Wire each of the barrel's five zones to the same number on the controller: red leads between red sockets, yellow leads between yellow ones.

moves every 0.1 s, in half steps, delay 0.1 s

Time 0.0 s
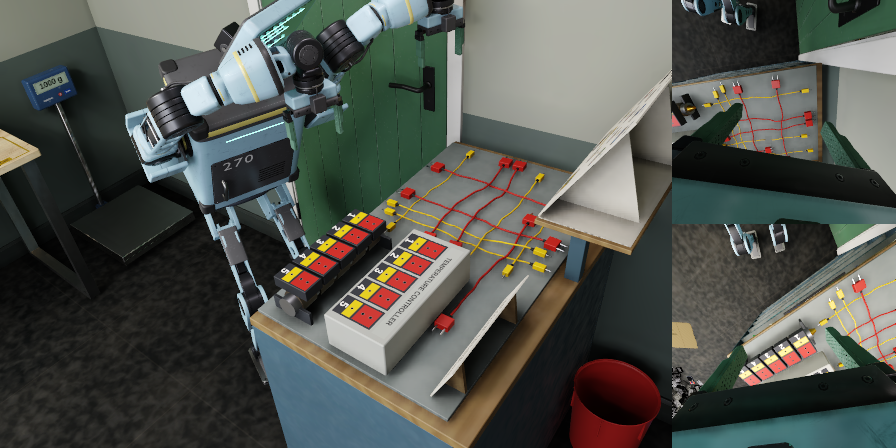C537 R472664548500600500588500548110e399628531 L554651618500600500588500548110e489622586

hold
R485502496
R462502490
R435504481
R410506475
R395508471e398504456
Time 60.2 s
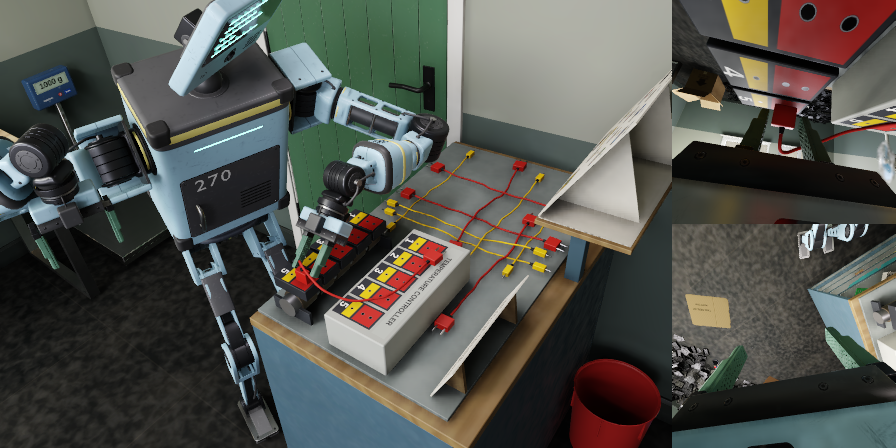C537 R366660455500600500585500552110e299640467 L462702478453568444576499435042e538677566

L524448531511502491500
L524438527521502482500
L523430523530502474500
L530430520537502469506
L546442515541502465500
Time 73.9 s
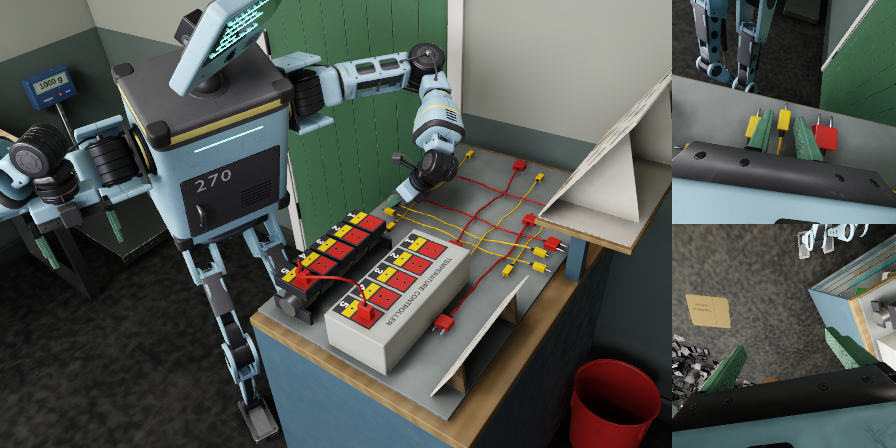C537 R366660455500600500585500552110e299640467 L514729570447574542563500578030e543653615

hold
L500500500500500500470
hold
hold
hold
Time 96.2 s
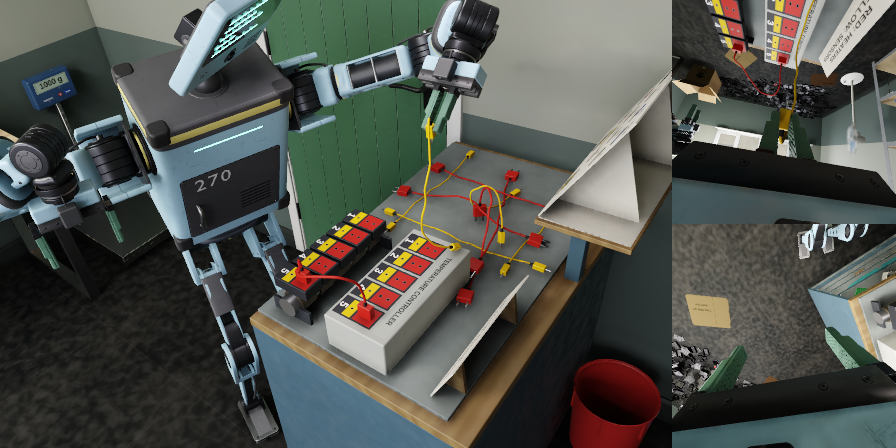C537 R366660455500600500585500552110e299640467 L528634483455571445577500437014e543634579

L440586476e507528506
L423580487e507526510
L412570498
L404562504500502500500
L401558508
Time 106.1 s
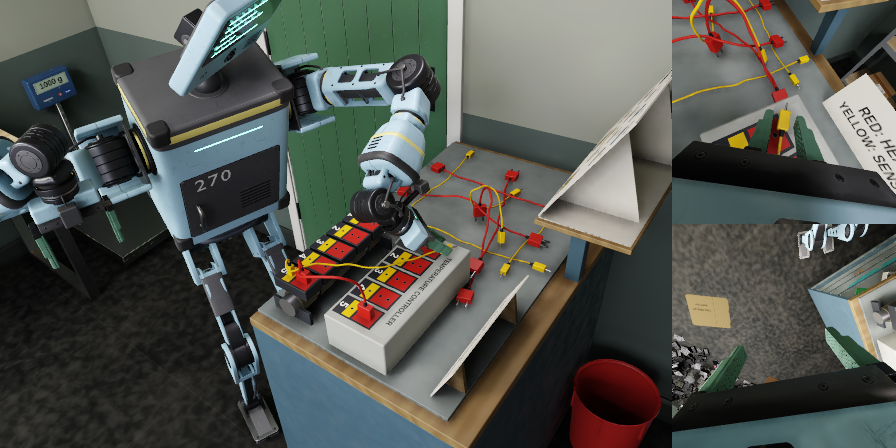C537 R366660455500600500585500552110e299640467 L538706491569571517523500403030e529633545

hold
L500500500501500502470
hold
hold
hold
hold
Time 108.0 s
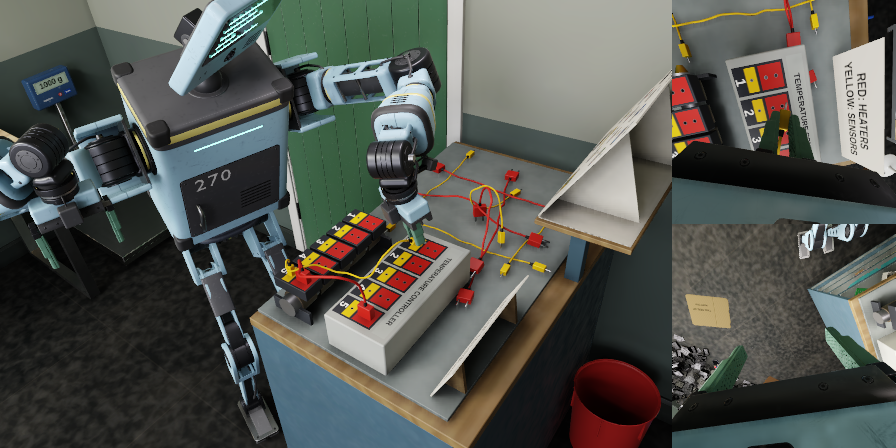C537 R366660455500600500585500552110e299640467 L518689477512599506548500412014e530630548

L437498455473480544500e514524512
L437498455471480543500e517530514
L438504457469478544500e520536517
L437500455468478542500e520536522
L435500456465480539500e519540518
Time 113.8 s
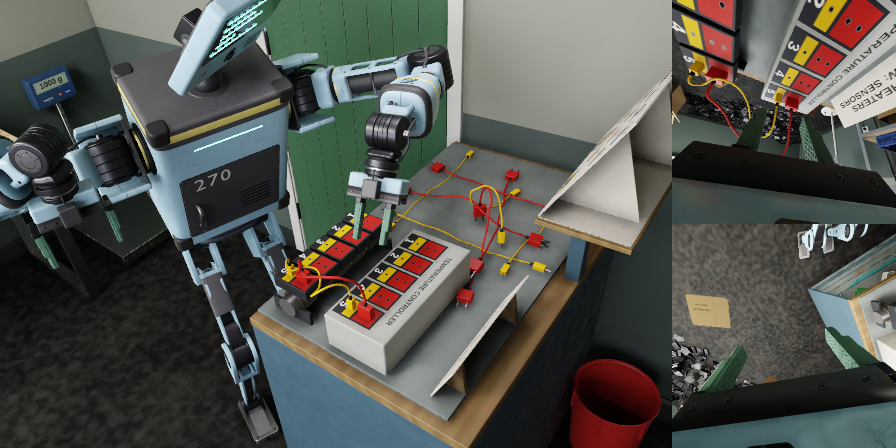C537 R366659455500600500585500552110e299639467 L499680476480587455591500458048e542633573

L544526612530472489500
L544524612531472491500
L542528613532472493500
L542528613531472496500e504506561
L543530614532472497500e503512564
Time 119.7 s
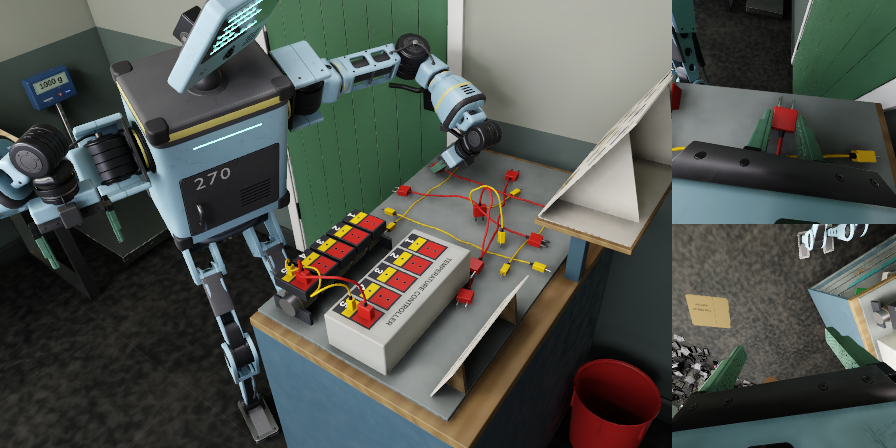C537 R366660455500600500585500552110e299639467 L551728609453572551574500568031e535652635

L511446489493500494500
L524432479486500487500
L537426469479500481500
L552422458472500475500
L562422447464500467500
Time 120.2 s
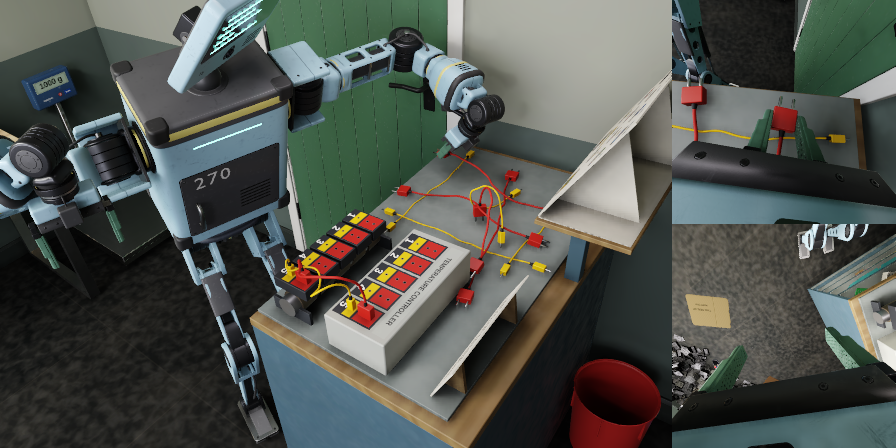C537 R366660455500600500585500552110e299639467 L557711604462583541574500568031e531648641

L572422439460500463500
L576422435457500460500e494504507
L580422433454500459500
L579422436453500457500
L578420434453500457500
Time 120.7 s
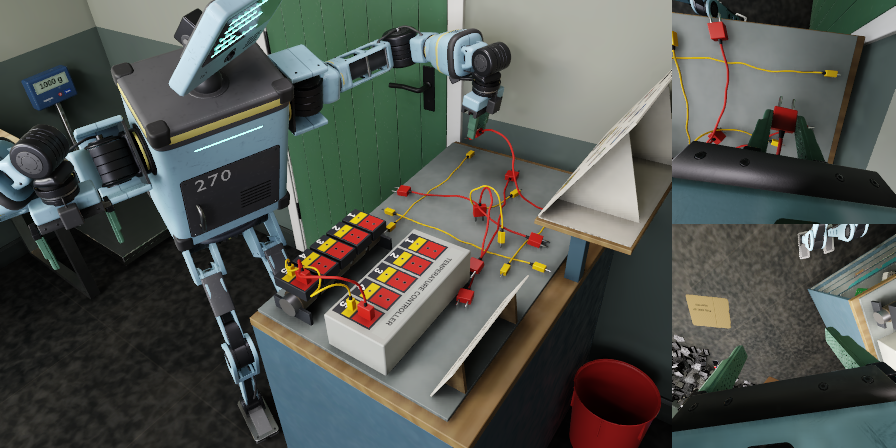C537 R366660455499600501585500552110e299640467 L576691588493599508574500568031e530648642

L578422434456500458500
L578422434456500458500
L576422435456500458500
L567422443461500465500
L556422452468500470500
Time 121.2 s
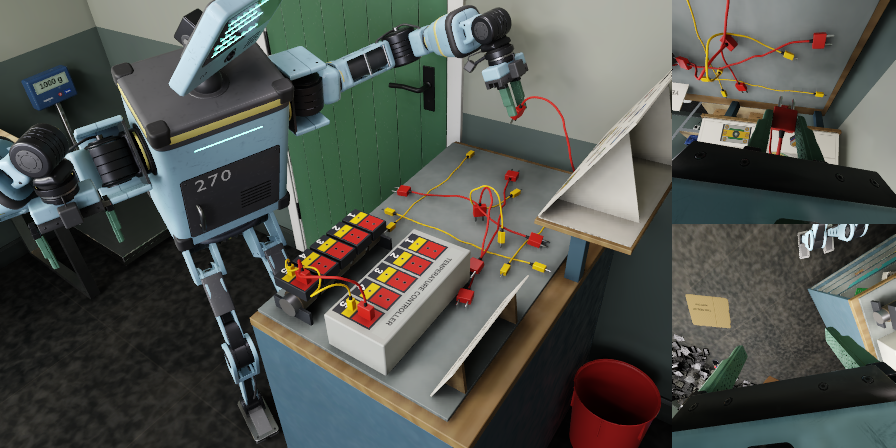C537 R366660455500600500585500552110e299640467 L599667569534586463574500568031e531648641

L541424463475500476500
L529422472481500482500
L517422484490500491500
L506422493496500495500
L498420494499504498500
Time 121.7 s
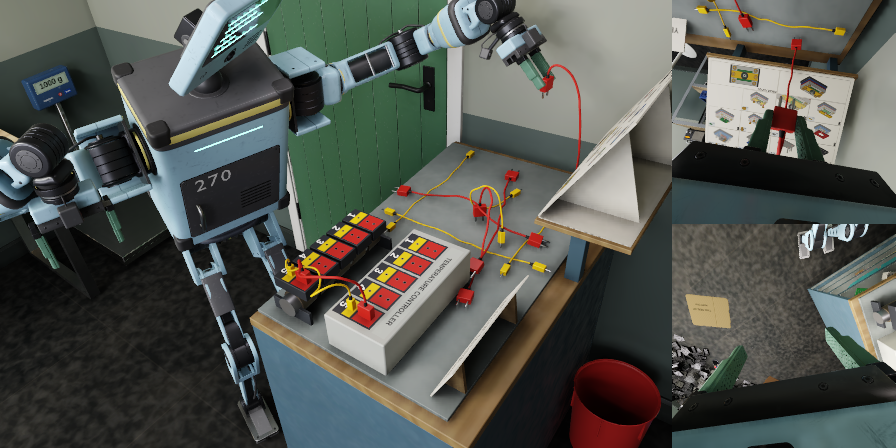C537 R366660455500600500585500552110e299640467 L608645561547572448574500568031e536648633

L489420490500508500500
L480422483500512500500e522482445
L473422479500516500500e518474446
Re498496505 L465420474500522500500e517466443
L457424466500526500500e513462438
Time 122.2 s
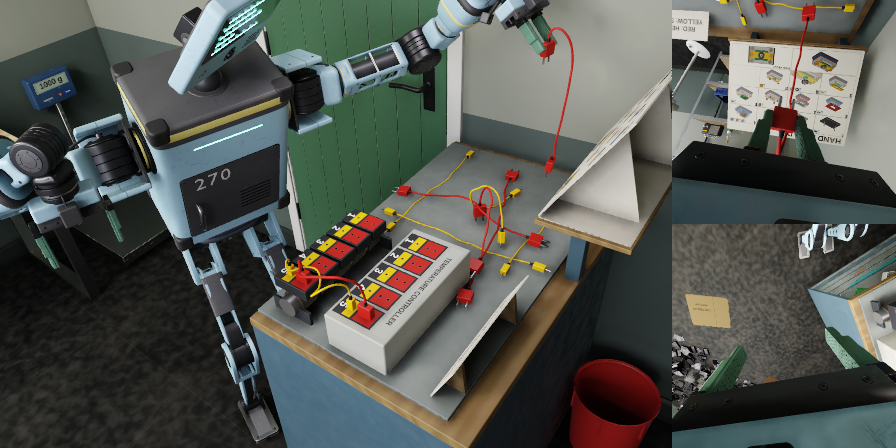C537 R366659455500600500585500553110e298639467 L603622557541571443581501559031e542642618

L449422457500532500500e507458436
L442422451499538498500
L434432443499542498500
L427450436500548500500e495456448
L421470427500552500500e495466459
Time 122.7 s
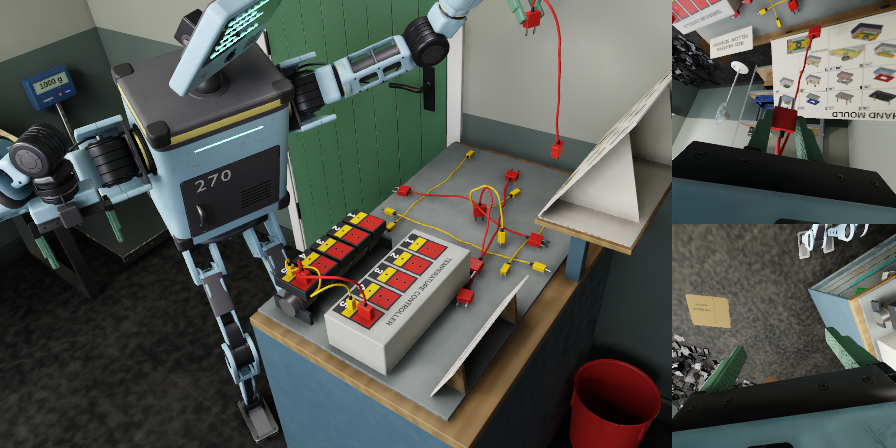C537 R366659455500600500585500552110e299640467 L589604546522571433595500531031e543631603

L419486422500554500500e495476463
L420496419500554500500e496480460
L420500421500554500500e495488452
L425504426498550501500e496488456
L432514429499544503500e496496456
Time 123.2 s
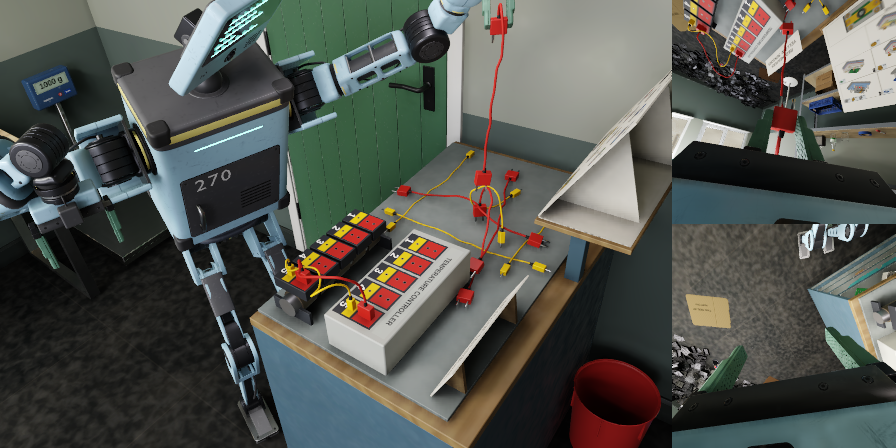C537 R366660455499600500585500552110e299640467 L564600522483571432597500475031e541624589

L440522436501540502500
L448532444500534500500
L453532452498530501500
L462536462500524500500
L471532469500518500500
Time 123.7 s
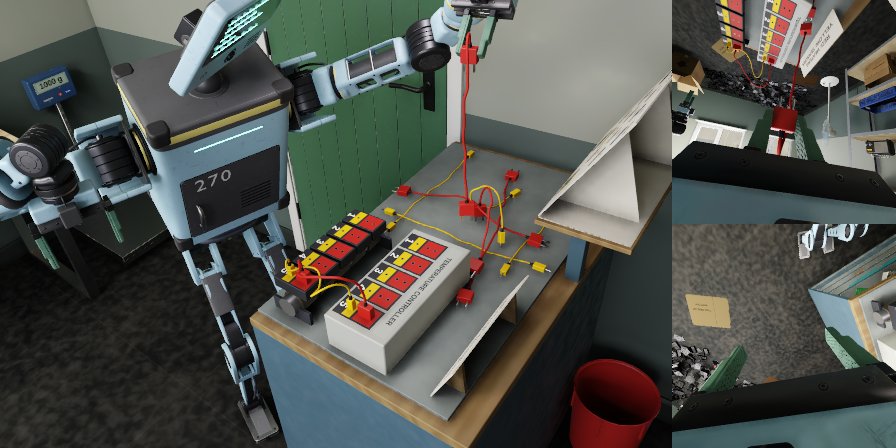C537 R366660455500600500585500552110e299640467 L549607507461571442583500445031e542628579

L479524476500514500500
L486516487500510500500
L492510492
hold
hold
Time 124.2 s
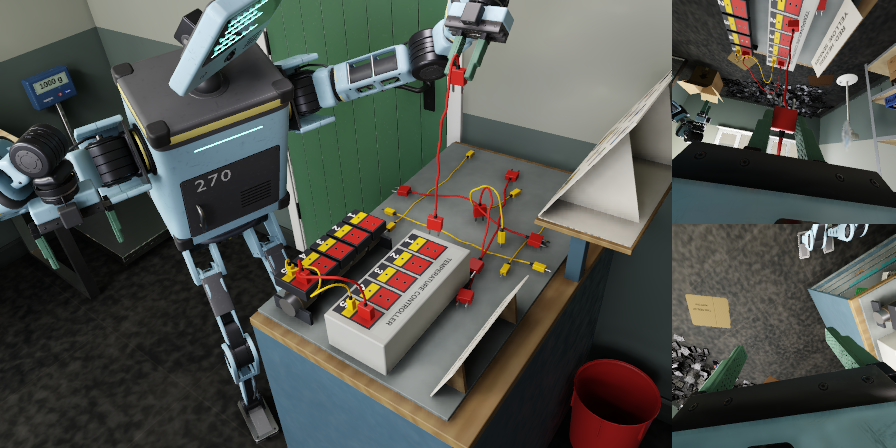C537 R366660455500600500585500552110e299640467 L545613502456571446577500437031e542630576

hold
hold
hold
hold
hold
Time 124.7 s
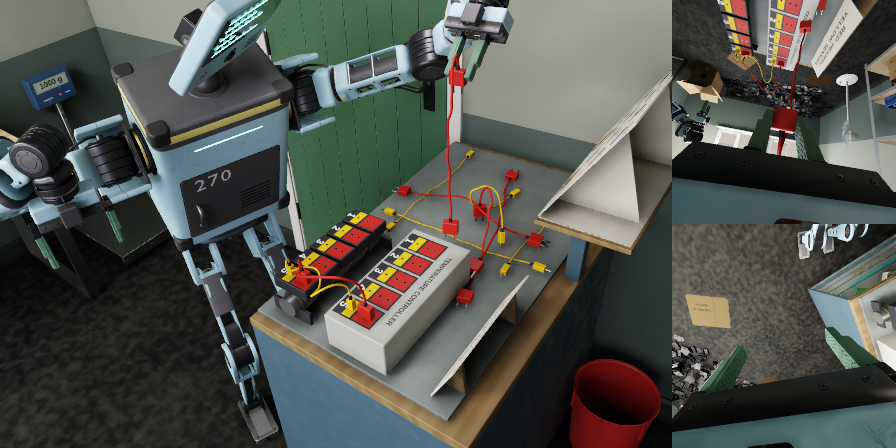C537 R366660455500600500585500552110e299640467 L545613502456571446578500437031e542630576

hold
hold
hold
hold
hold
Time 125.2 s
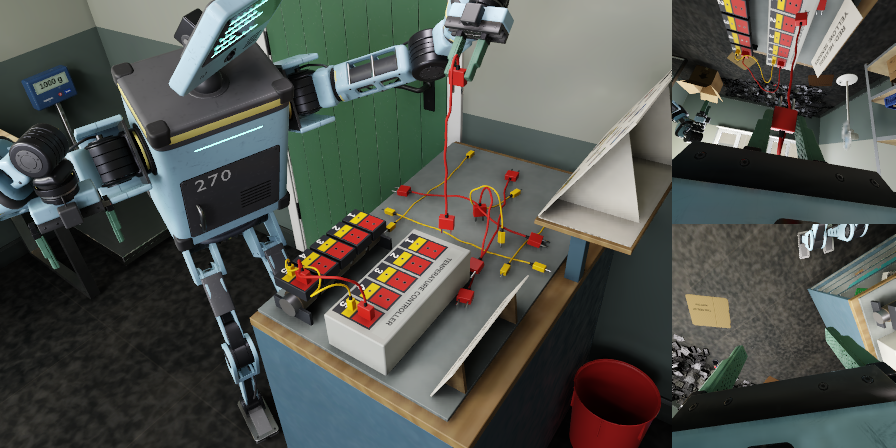C537 R366660455500600500585500552110e299640467 L545613502456571446578500437031e542630576

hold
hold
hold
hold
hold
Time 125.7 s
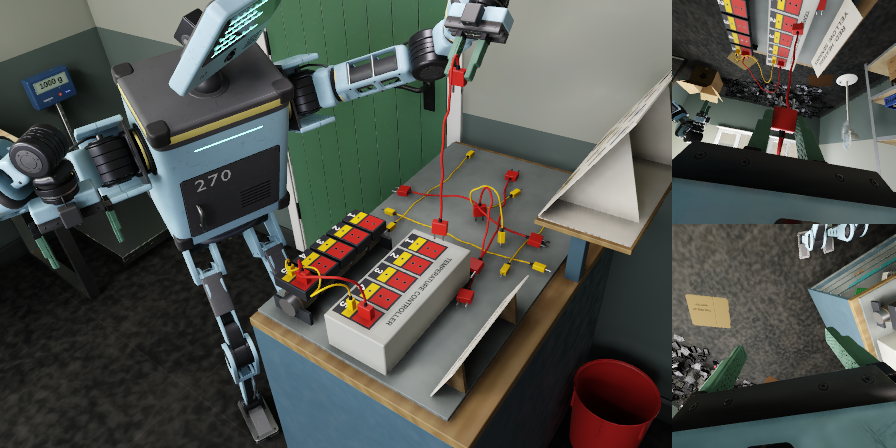C537 R366660455500600500585500552110e299640467 L545613502456571446578500437031e542630576

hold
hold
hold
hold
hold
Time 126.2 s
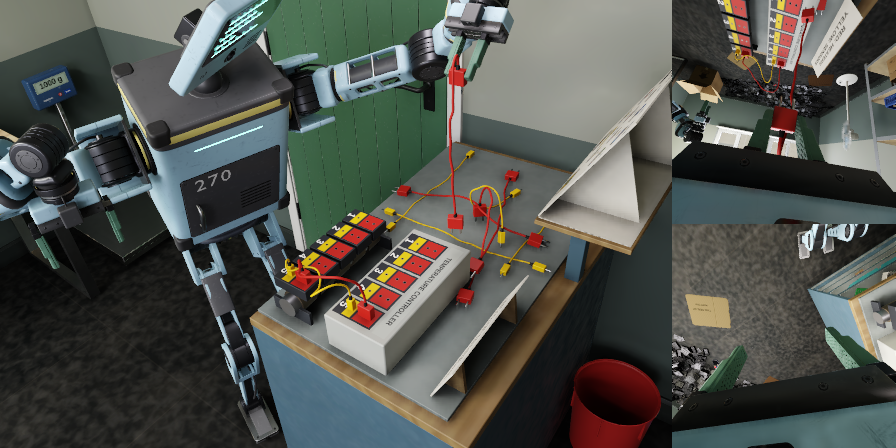C537 R366660455500600500585500552110e299640467 L545613502456571446578500437031e542630576

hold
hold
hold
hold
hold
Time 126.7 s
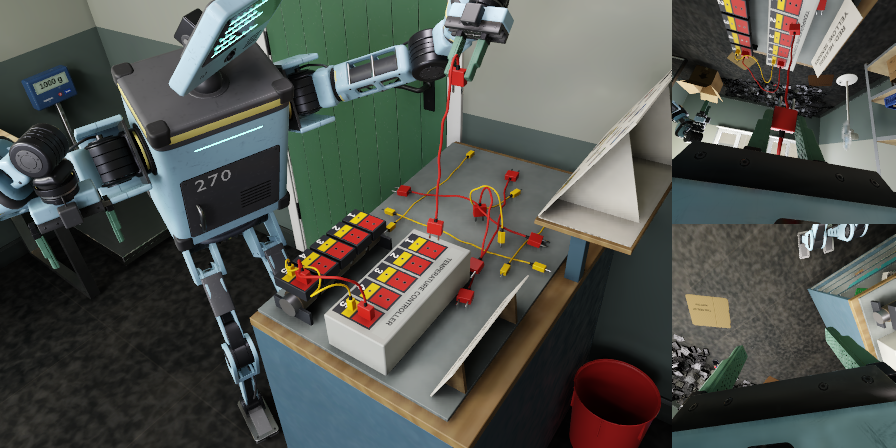C537 R366660455500600500585500552110e299640467 L545613502456571446578500437031e542630576

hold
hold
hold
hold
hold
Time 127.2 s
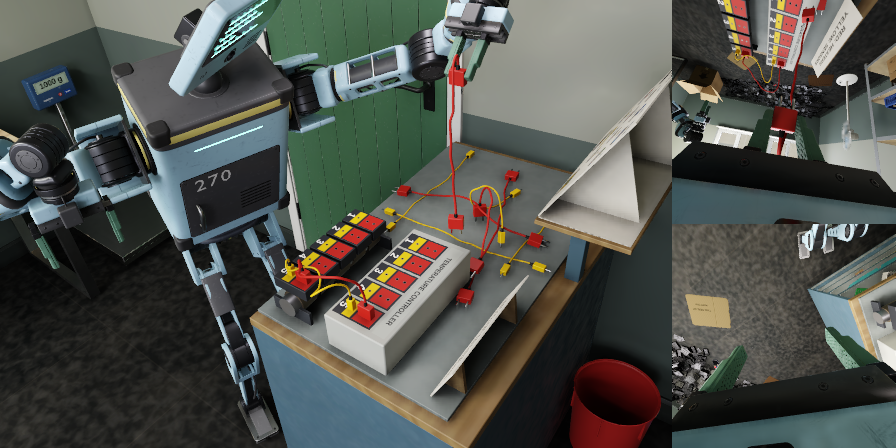C537 R366660455500600500585500552110e299640467 L545613502456571446578500437031e542630576

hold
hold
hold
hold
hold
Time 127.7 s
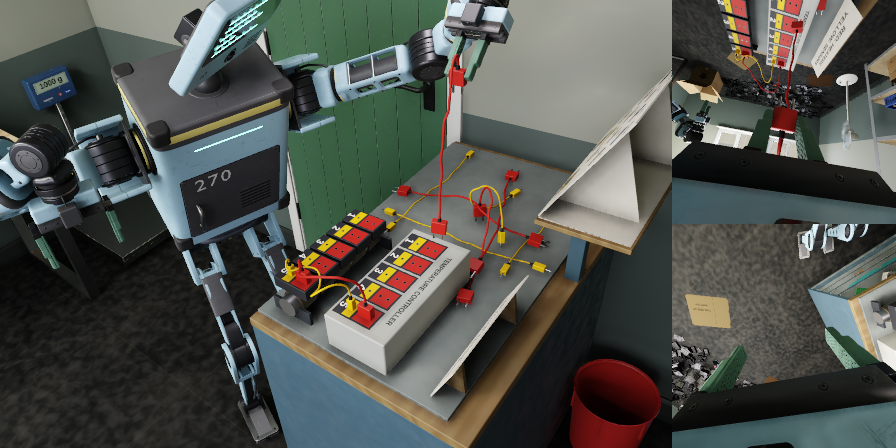C537 R366660455500600500585500552110e299640467 L545613502456571446578500437031e542630576

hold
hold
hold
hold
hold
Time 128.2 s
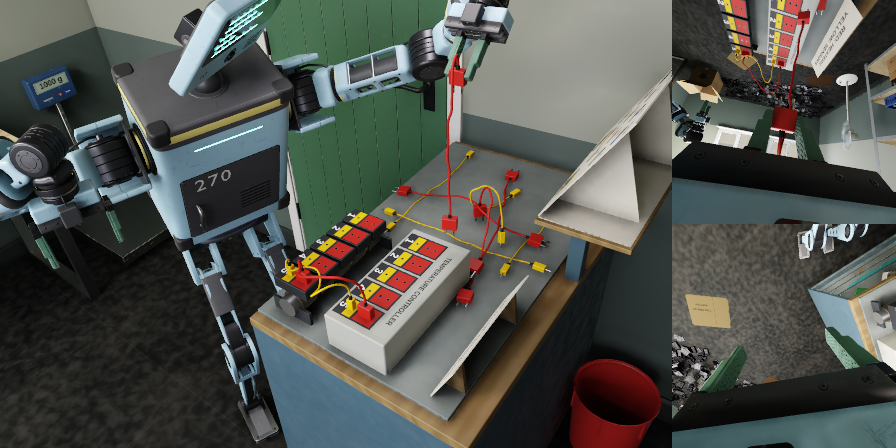C537 R366660455500600500585500552110e299640467 L545613502456571446578500437031e542630576

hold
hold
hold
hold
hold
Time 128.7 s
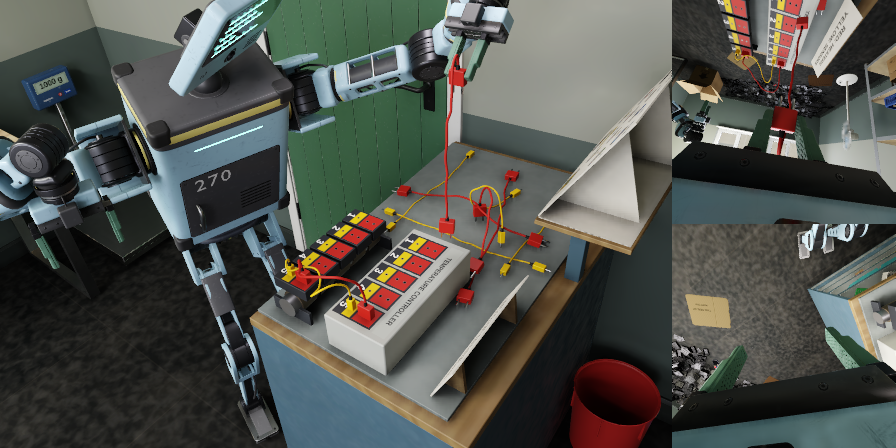C537 R366660455500600500585500552110e299640467 L545613502456571446578500437031e542630576

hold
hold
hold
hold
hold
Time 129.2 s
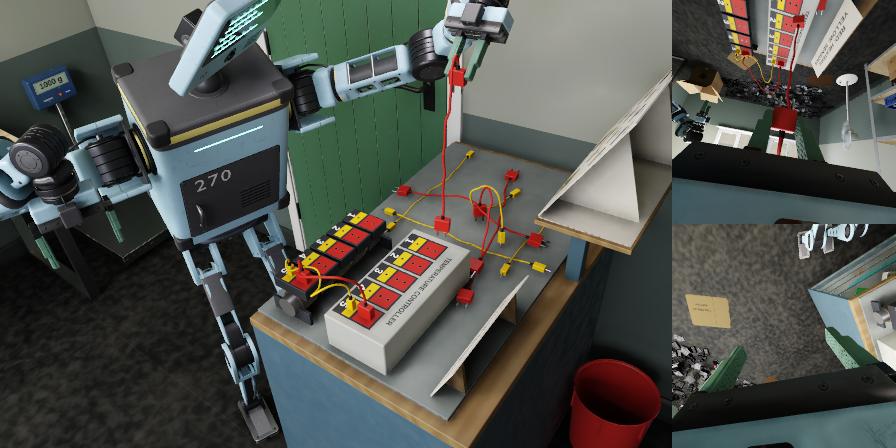C537 R366660455500600500585500552110e299640467 L545613502456571446578500437031e542630576

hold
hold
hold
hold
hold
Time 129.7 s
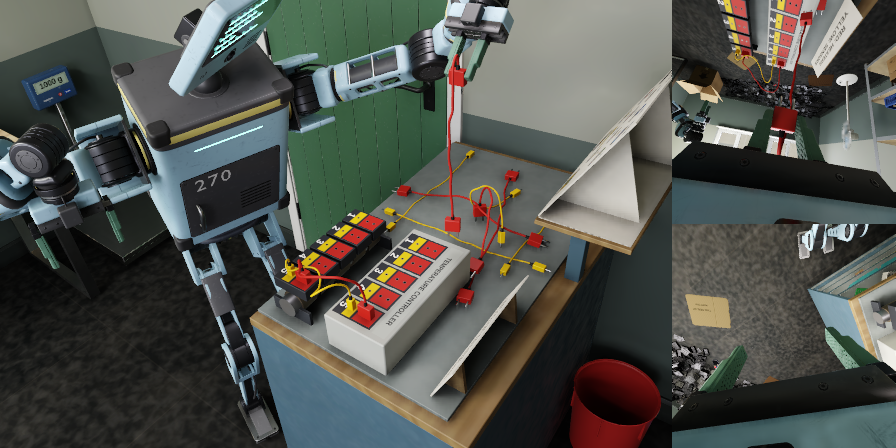C537 R366660455500600500585500552110e299640467 L545613502456571446578500437031e542630576

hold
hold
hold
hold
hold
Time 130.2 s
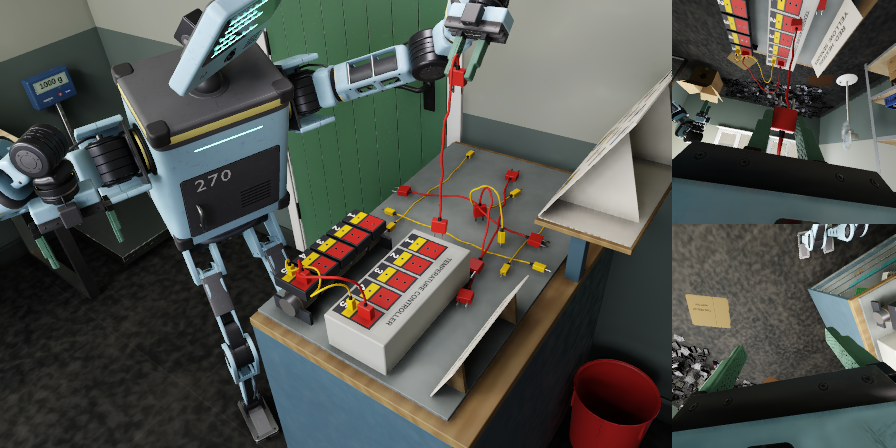C537 R366660455500600500585500552110e299640467 L545613502456571446578500437031e542630576

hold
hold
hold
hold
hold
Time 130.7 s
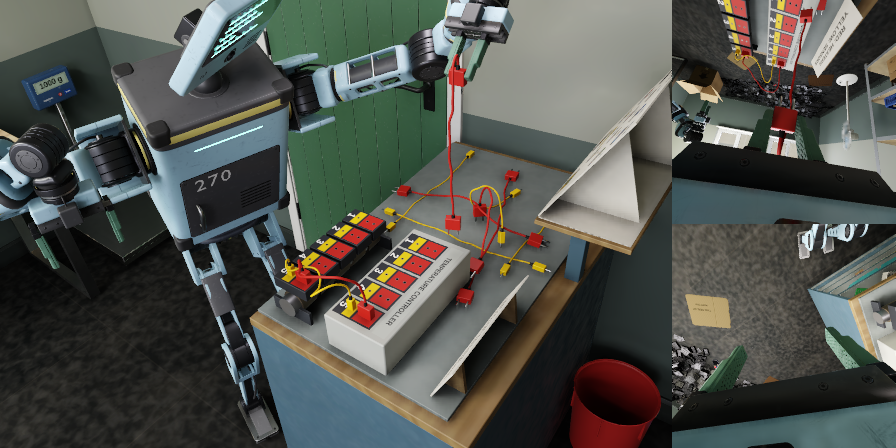C537 R366660455500600500585500552110e299640467 L545613502456571446578500437031e542630576

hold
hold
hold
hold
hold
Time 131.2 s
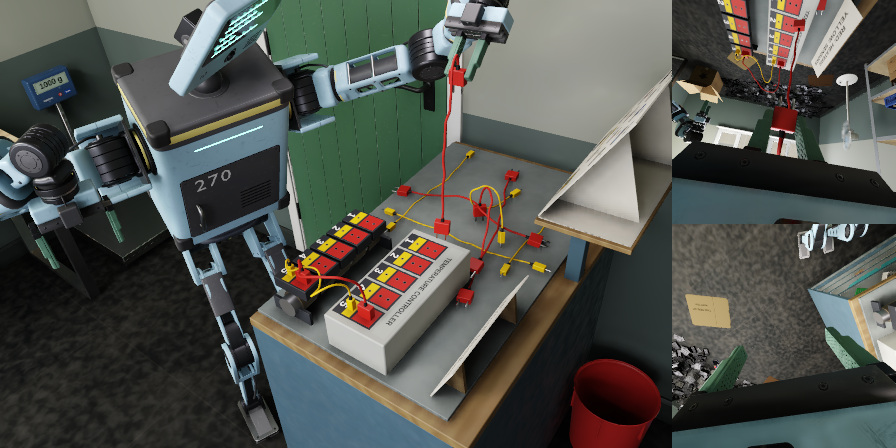C537 R366660455500600500585500552110e299640467 L545613502456571446578500437031e542630576

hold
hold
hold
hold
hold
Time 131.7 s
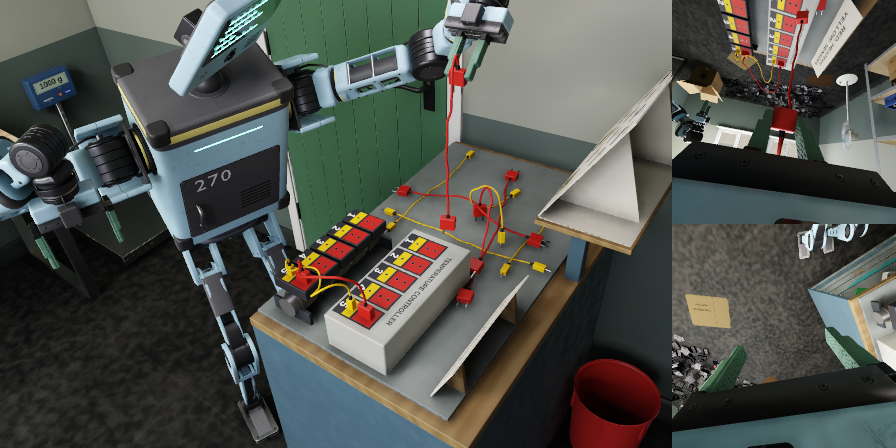C537 R366660455500600500585500552110e299640467 L545613502456571446578500437031e542630576

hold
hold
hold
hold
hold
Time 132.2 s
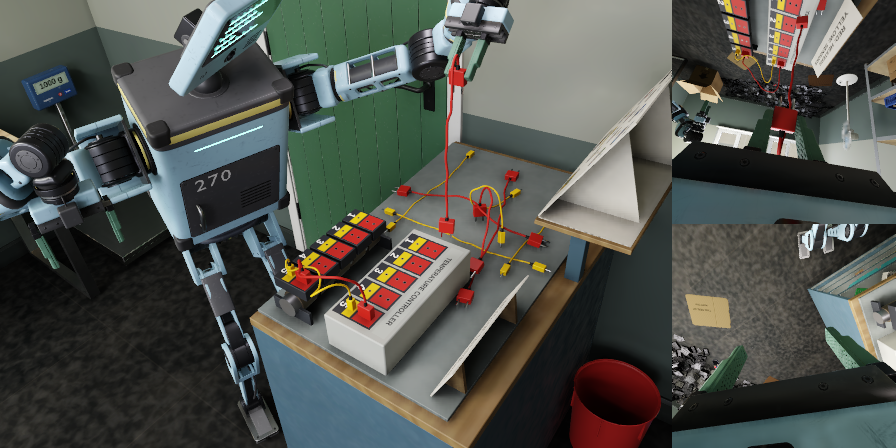C537 R366660455500600500585500552110e299640467 L545613502456571446578500437031e542630576

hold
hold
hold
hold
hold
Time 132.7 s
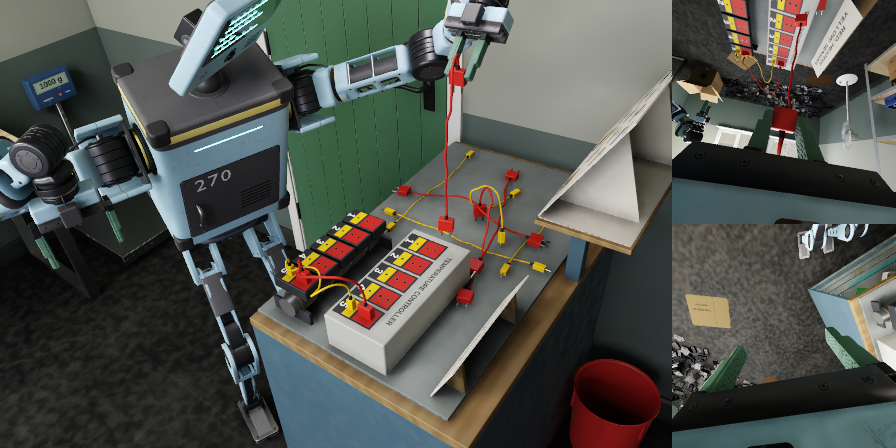C537 R366660455500600500585500552110e299640467 L545613502456571446578500437031e542630576

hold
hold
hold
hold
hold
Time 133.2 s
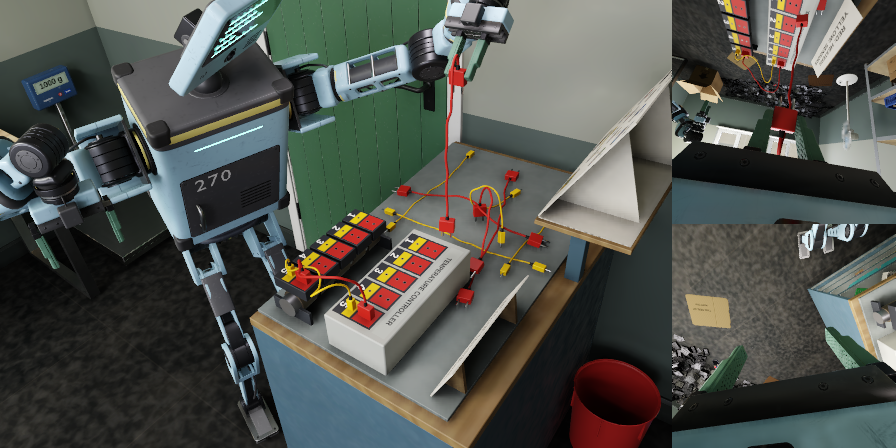C537 R366660455500600500585500552110e299640467 L545613502456571446578500437031e542630576

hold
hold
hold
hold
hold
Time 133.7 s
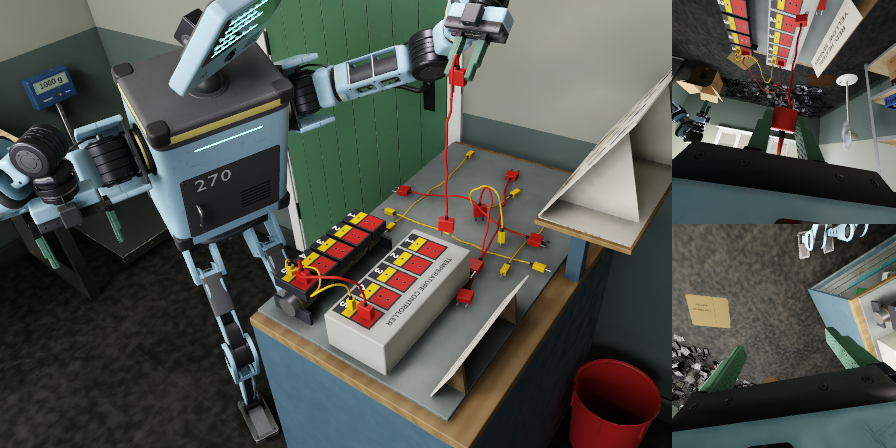C537 R366660455500600500585500552110e299640467 L545613502456571446578500437031e542630576

L500502500
L498516505
L498532510
L498540512e512528534
L497540508
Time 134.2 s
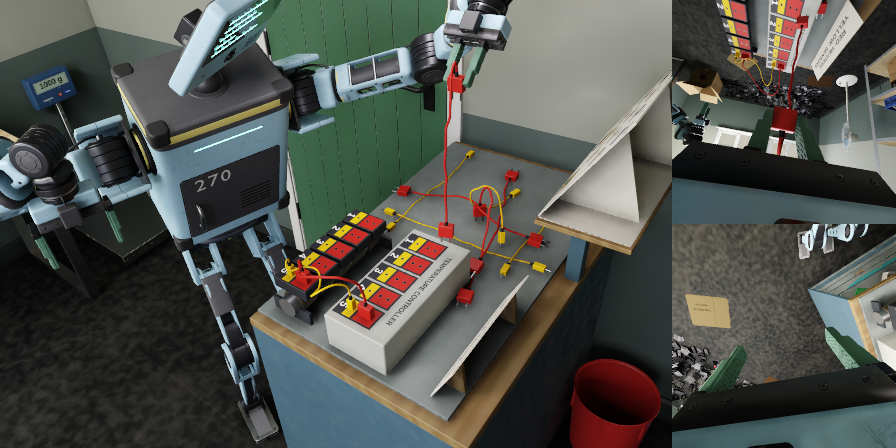C537 R366660455500600500585500552110e299640467 L544619503456571446578500437031e544635581

L492540497
L489542481
L488542466
L483544455
L482546453
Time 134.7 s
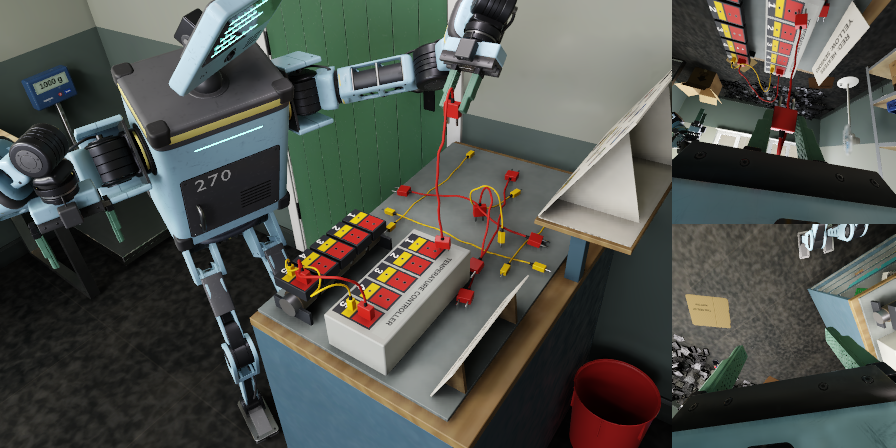C537 R366660455500600500585500552110e299640467 L541630497456571446578500437031e545641582

L483550455
L485562454498502501500
L482572453e501532491
L473576462e502530499
L460576472e502534506
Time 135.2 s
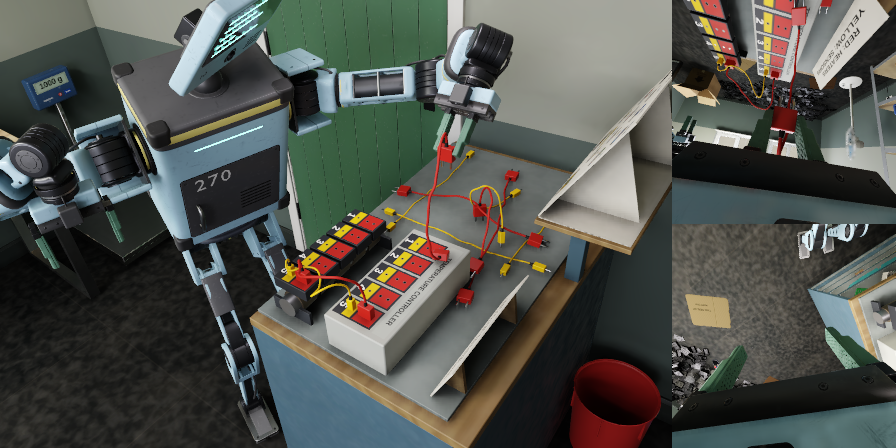C537 R366660455500600500585500552110e299640467 L536648485455571446577500436031e545649579

L436572484e503534516
L415566495
L404556504
L399552508
L396548512
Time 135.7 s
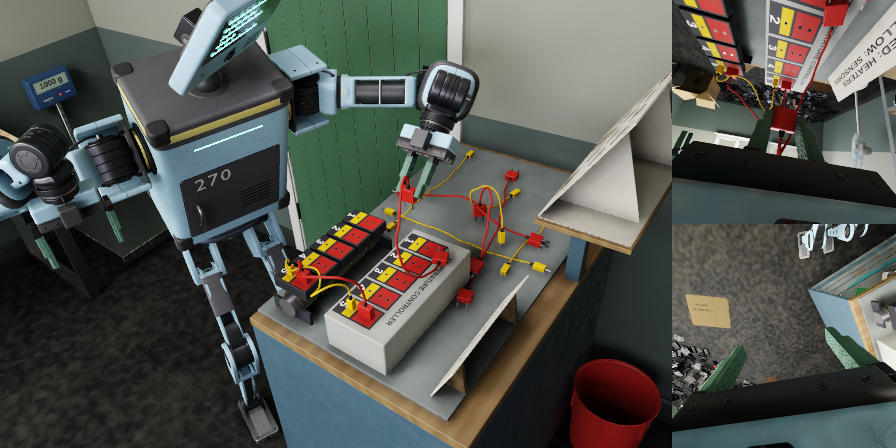C537 R366660455500600501585500552110e299639467 L513666483455571445577500437031e546658583

L394550513
L395550510e499512494
L397548509
L400546510
L404544511
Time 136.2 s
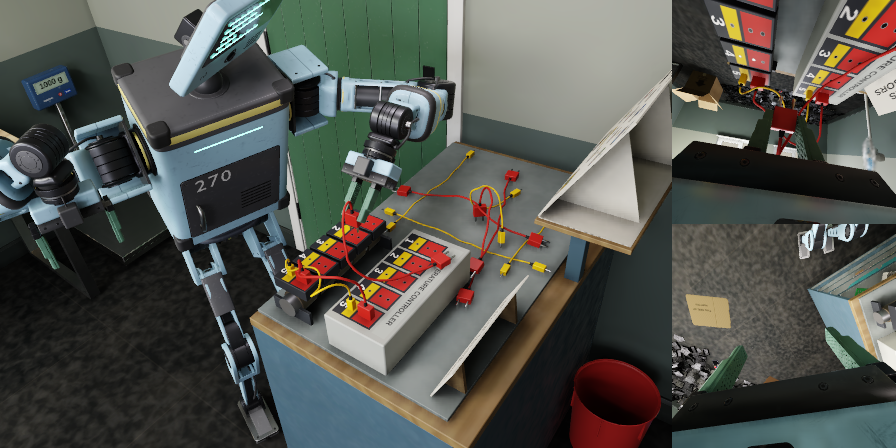C537 R366660455500600500585500552110e299640467 L484679486455571445577500437031e545662580

L421544510
L444542507
L464544502
L481546502
L492540501
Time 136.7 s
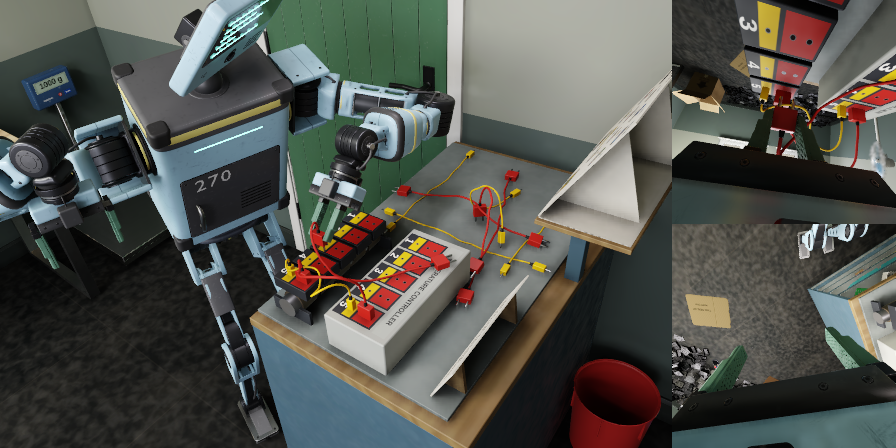C537 R366660455500600500585500552110e299640467 L470692488455571446577500437031e543669575

L498532501
L500518500
hold
hold
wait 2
L502514499500502500500
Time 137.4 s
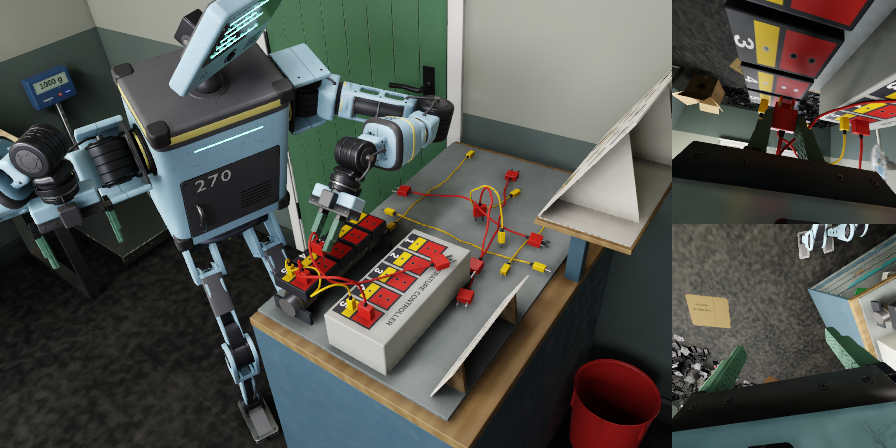C537 R366660455500600500585500552110e299640467 L469696488455571446577500436031e543671576

L502526499500504500500
L502528499
L502522499
L500514500
hold
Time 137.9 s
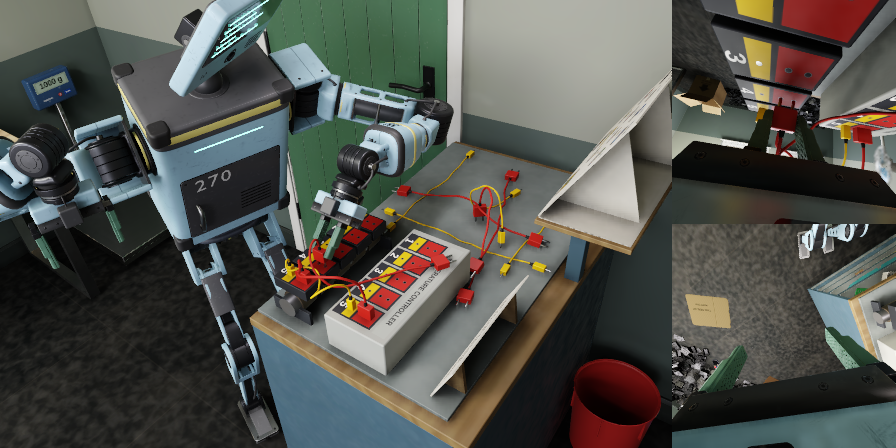C537 R366660455500600500585500552110e299640467 L469702487454571446576500435031e542674577

hold
L500514500
L500524500
L499526498
L497528497504502498500e497502493
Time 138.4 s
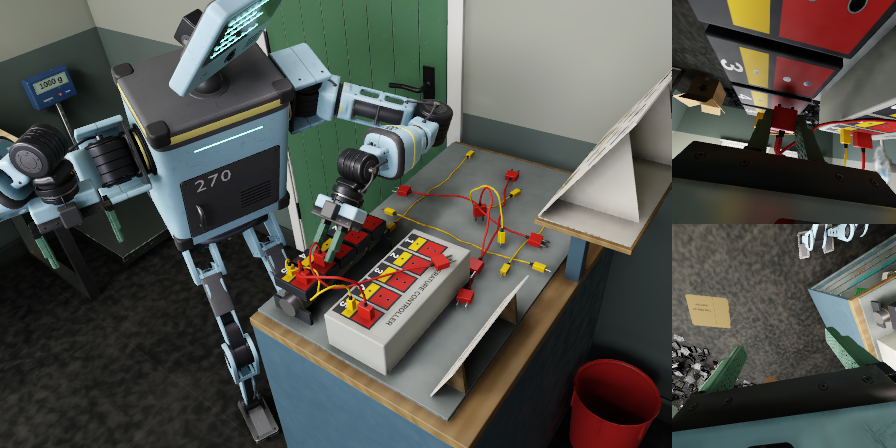C537 R366660455500600500585500552110e299640467 L469704488454570446576500435031e542675577

L496532495
L496530495506500498500
L495532493
hold
hold
L499516498504502498500
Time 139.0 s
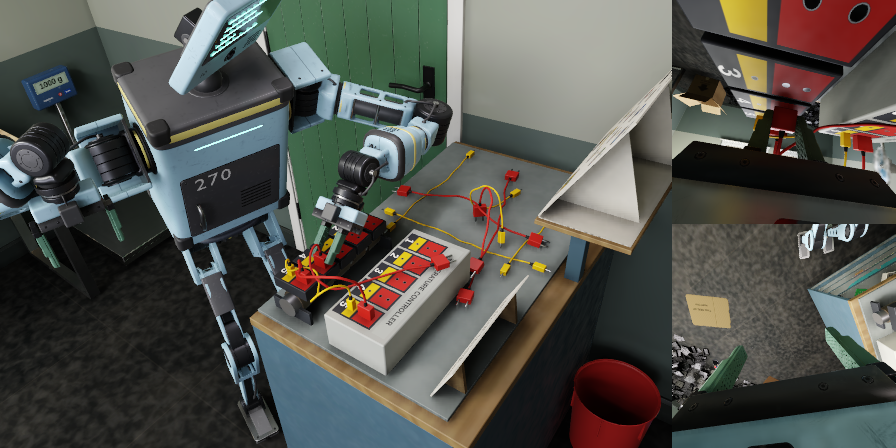C537 R366660455499600500585500553110e299640467 L469705487454570446576500435031e542675577

L500502500502502499500
L501498502
hold
hold
hold
